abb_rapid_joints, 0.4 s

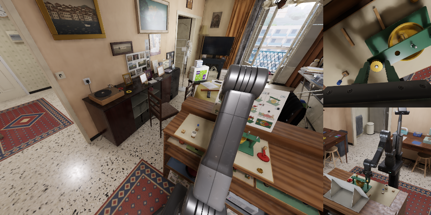R joints -7 43 71 0 65 -151, 631 2 135, 0 0 -100, -37 -93 0, 36. Torso joints 513. Base. Camera -95 50 687, 68 47 -57, 57 -82 0
MoveAbsJ [-6.8,43.4,71.2,-0.1,65.4,-151.2], vmax, fine, tool0;
g_MoveTo 35.9;
Set_torso [513.5];
Set_base [0.0,0.0,0.0];

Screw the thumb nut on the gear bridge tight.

MoveAbsJ [-6.8,43.4,71.2,-0.1,65.6,-151.2], vmax, fine, tool0;
g_MoveTo 15.9;
